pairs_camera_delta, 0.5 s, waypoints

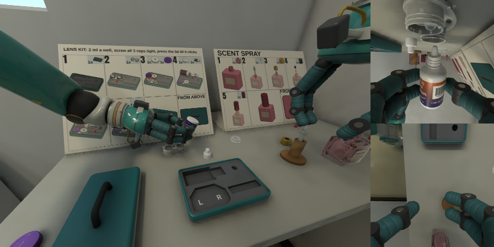R 228 -2 200, 0 90 43, -30 -41 86, 32, tips 0 -25 145, 12 24 147, -12 24 147. L 3 12 320, 96 20 22, -11 -43 89, 26, tips 0 22 145, 12 -21 146, -12 -21 146. Base. Head -14 26. Camera 216, 0 -90 -44

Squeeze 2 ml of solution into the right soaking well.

R: position x=+0 y=+0 z=+0 grip=+1 thumb thumb_x=+0 thumb_y=-1 thumb_z=+0 index index_x=+0 index_y=+0 index_z=+0 middle middle_x=+0 middle_y=+0 middle_z=+0 | L: position x=+0 y=+0 z=+0 grip=-14 thumb thumb_x=+0 thumb_y=-11 thumb_z=-4 index index_x=+0 index_y=+9 index_z=-3 middle middle_x=+0 middle_y=+10 middle_z=-3 | base forward=-1 left=+0 turn_left=+0.0 | head pan=+0.0 tilt=-0.1
